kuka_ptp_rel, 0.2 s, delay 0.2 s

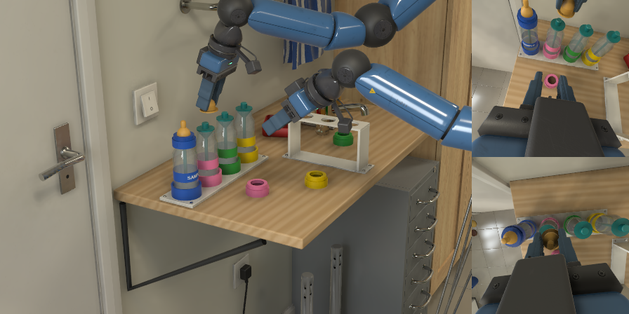R joints -27 45 62 -13 -92 40, 687 31 199, 32 -9 -94, -26 -96 0, 29. L joints -11 -8 124 8 -66 -9, 524 105 178, 72 -26 -64, -34 -94 0, 29. Torso joints 800. Base. Camera 260 1647 731, 20 -91 -37, -98 -21 -2

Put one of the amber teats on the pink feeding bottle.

R: PTP_REL {A1 -0.07, A2 0.13, A3 -0.51, A4 0.03, A5 0.50, A6 0.00}
R: GRIP(28.2)
L: PTP_REL {A1 0.14, A2 0.05, A3 -0.10, A4 0.15, A5 0.02, A6 -0.13}
